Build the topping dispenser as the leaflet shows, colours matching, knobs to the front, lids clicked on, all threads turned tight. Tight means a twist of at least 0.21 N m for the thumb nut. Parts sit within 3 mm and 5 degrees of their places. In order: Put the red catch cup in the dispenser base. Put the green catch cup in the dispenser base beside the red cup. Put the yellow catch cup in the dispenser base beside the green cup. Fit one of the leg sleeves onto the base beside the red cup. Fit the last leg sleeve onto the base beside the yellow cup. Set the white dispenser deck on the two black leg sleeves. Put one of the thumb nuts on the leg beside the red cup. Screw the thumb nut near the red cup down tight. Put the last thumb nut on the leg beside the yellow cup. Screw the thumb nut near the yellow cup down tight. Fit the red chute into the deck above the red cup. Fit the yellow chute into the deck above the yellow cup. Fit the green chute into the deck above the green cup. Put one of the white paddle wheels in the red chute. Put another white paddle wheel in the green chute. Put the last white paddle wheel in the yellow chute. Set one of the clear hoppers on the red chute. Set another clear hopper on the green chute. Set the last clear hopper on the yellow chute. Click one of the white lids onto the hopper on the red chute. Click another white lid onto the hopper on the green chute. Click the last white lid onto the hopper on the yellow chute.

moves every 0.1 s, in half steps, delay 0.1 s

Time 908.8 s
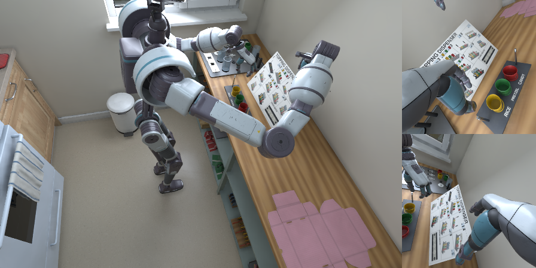C556 R642695483500600500534500594119t521486652i530630654m506630655e582682368 L586743544499600501406499533038t521471653i530413655m506413655e471744595

L561468590t500499500i500502500m500502500
L561480592500502500500t500496500i500504500m500505500
L562490594500502500500t501500500i500499500m500499500
L565496595501504497500t500494499i500503499m500501499
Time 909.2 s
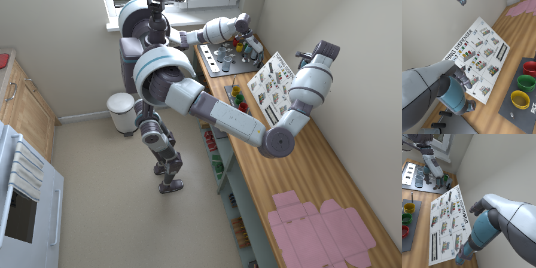C556 R642695483500600500534500594119t521486652i530630654m506630655e582682368 L599737563499600500406499535034t521469653i530415654m506415654e479736601

L565502595t500501500i500499500m501500500
L563506596501502497500t500497500i500503500m500502500
L562512594500502500500t500494499i500504500m500503500
L561520592502502499500t501490498i500507499m500504499
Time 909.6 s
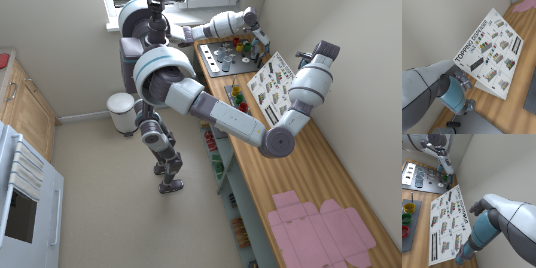C556 R642695483500600500534500594119t521486652i530630654m506630655e582682368 L613738583499600500407499538031t522467653i530416654m506415654e486729603

L560532588501502497500t500502501i500499501m500500501
L557546585501504497500i500497501m500499501
L550566573
L539580556502502499500
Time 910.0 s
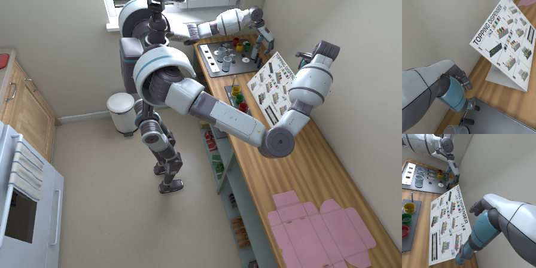C556 R642695483500600500534500594119t521486652i530630654m506630655e582682368 L625745602499600499408500540029t522466653i530417655m506417655e495723602

L522578534t500501500
L510560513
L501532502
L500512500
